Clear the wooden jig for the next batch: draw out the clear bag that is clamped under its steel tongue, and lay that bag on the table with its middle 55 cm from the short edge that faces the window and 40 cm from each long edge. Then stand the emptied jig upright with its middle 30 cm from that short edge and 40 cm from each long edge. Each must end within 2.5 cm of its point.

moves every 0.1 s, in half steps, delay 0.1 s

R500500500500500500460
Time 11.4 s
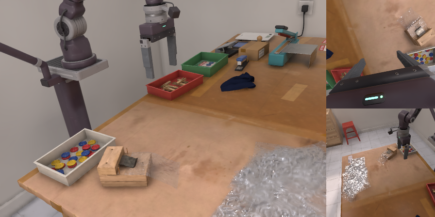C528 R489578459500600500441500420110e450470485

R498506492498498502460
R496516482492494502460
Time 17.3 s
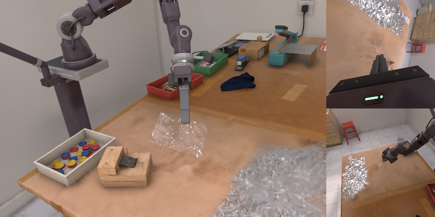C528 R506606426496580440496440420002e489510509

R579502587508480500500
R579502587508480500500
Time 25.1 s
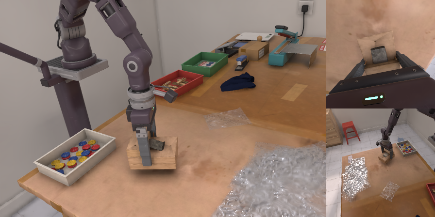C528 R481620412500600501489501401098e454505439

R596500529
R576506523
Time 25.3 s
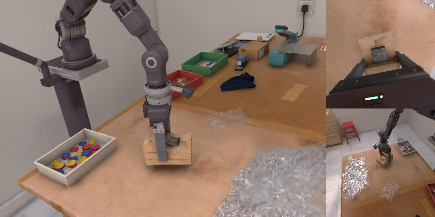C528 R491620415500600500489500401096e459507441

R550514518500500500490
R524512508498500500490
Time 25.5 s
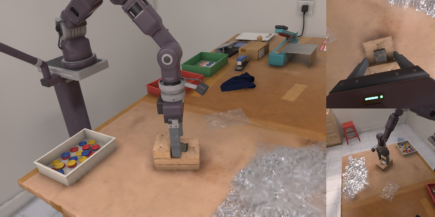C528 R498621418500600501489500401088e463510442

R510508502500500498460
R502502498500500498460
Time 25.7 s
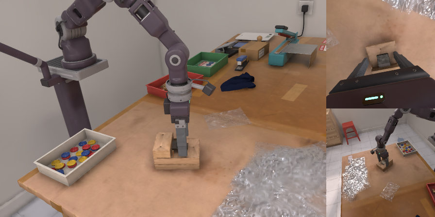C528 R500622418499600500489500401088e464511443

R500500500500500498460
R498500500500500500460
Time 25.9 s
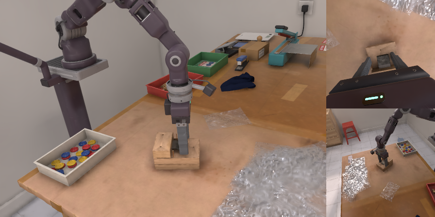C528 R501622418500600500489500401056e464511443

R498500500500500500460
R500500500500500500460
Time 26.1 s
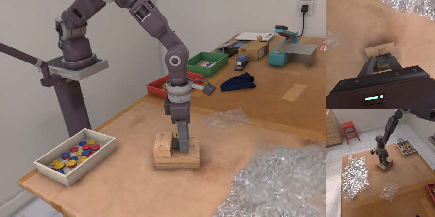C528 R500622418500600500489500401048e463511443

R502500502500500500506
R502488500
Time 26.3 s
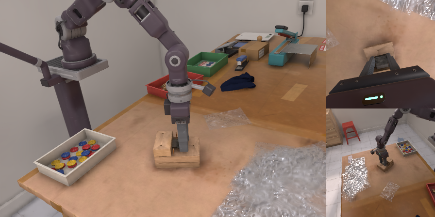C528 R500622418500600500489500401041e464511443

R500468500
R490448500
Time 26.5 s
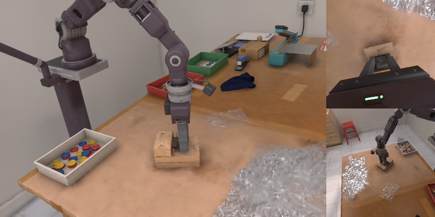C528 R501621418500600500489500401048e463509443

R476440500500500500540
R464452500500500500540
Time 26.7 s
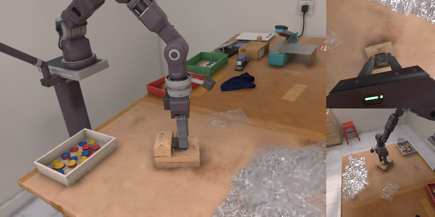C528 R499615418500600500489500401057e460504444

R458476502500500500540
R466496502500500502522
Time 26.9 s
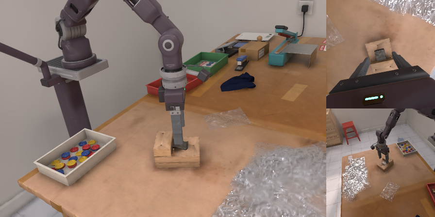C528 R496611418501600500489500401097e457500445

hold
hold
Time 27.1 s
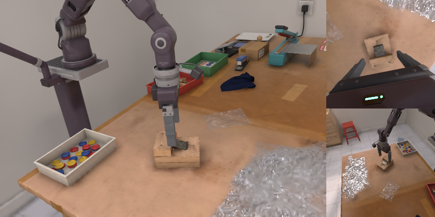C528 R493611419500600500489500401110e457499445

hold
R500504500
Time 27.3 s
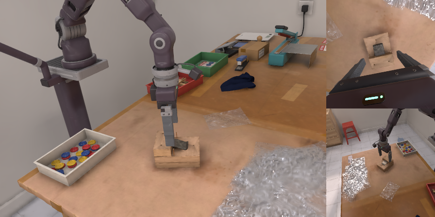C528 R492611419500600500489500401110e457499445

R500522502500498500500
R500542506
